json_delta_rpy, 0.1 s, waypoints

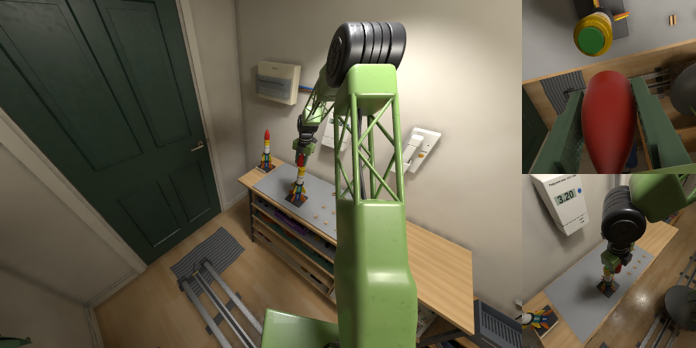R 868 137 345, 0 0 -100, -52 -85 0, 41. Base. Camera 24 211 931, 76 14 -63, 18 -98 0

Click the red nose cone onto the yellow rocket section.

{"arm": {"position": {"x": 28.4, "y": -12.2, "z": 2.1}, "rotation": {"roll": 0.0, "pitch": -0.1, "yaw": -0.1}, "grip": 0.30}, "base": {"forward": -0.1, "left": -0.2, "turn_left": 0.0}}
